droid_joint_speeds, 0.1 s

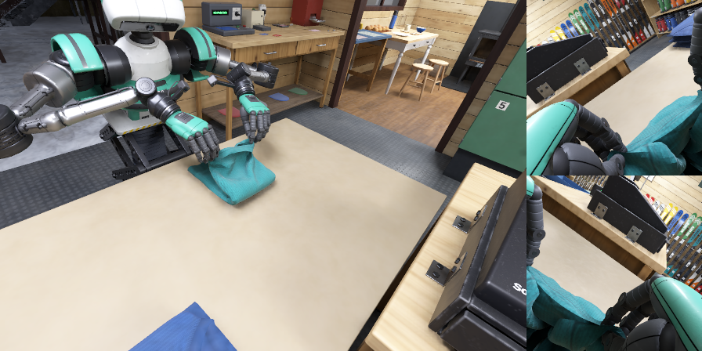R joints 87 54 -69 132 37 -68 69, 535 -62 919, 32 22 -92, 91 19 36, 0, tips 18 47 121, 24 59 126, 3 56 125, -13 51 122, -28 54 109. L joints 77 57 -57 132 39 -67 63, 540 89 918, 31 -22 -92, -92 19 -36, 0, tips 16 -49 121, 22 -60 126, 4 -56 125, -12 -52 122, -28 -53 109. Torso joints 141. Base. Camera 1045 -430 1331, -51 61 -61, 71 69 9

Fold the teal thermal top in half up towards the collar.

[-0.22, 0.08, -0.11, 0.22, -0.50, 0.01, 0.22, 1.00, 0.000, 0.000, 0.000, 0.000, 0.000, 0.000, 0.000, 0.000, 0.000, 0.000, 0.000, 0.000, 0.000, 0.000, 0.000, -0.29, 0.19, -0.05, 0.24, -0.43, 0.21, 0.26, 1.00, 0.000, 0.000, 0.000, 0.000, 0.000, 0.000, 0.000, 0.000, 0.000, 0.000, 0.000, 0.000, 0.000, 0.000, 0.000, 0.000, 0.000, 0.000, 0.00]
